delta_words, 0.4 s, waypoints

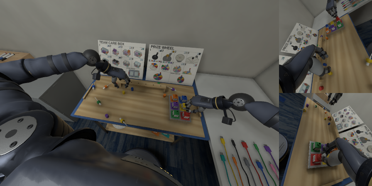R 302 506 256, -6 100 4, -81 -7 59, 4, tips 14 35 124, 24 54 125, 6 54 124, -10 42 56, -22 42 51. L -110 432 386, 0 100 0, -98 0 -20, 34, tips 15 -23 124, 24 -71 125, 6 -72 126, -10 -41 66, -21 -39 59. Base. Head 23 53. Camera 625, 0 79 61, 100 0 0

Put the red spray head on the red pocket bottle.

R down 2 near 2 cw 25 close 4t505513496i497490496m499497499r500500500l500500501 L down 1 away 1 open 1t500499500r500500500l500500500 B500500500
